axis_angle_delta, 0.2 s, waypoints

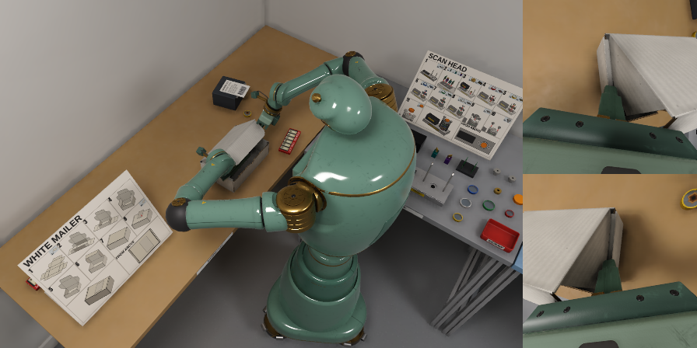R 464 -161 957, 31 32 -90, 32 -92 -22, 0. L 460 85 951, 35 -31 -88, -30 -93 21, 0. Base. Camera -246 805 2301, 34 -48 -81, -81 -58 0

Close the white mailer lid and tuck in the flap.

right position: 0.1 0.0 -0.1; rotation: 0.66 0.74 0.15 0.1; gripper: 0.0
left position: 0.1 0.1 -0.5; rotation: 0.65 0.68 0.34 0.7
base: 0.0 0.0 0.0
